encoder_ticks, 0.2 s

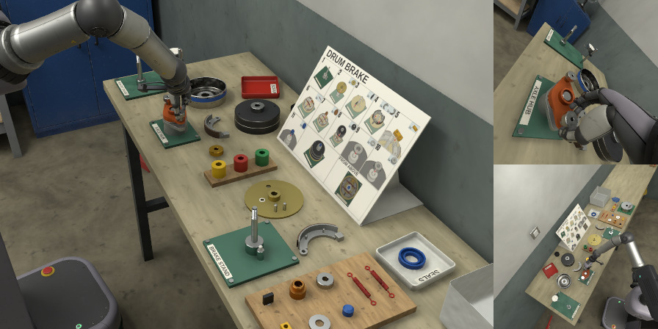R joints 137 45 7 109 0 -15 -81, 472 -200 96, -1 1 -100, 64 77 0, 35, tips 12 16 105, 20 63 105, 5 63 105, -9 34 55. Torso joints 835. Base. Camera -157 -1414 898, 47 66 -59, 82 -58 0
3602,2558,2131,3285,2049,1879,1126,35,12,16,105,20,63,105,5,63,105,-9,34,55,835,0,0,2048

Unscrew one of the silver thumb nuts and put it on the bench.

3643,2460,2088,3431,2247,2237,1350,35,12,16,105,20,63,105,5,63,105,-9,34,56,835,0,0,2048
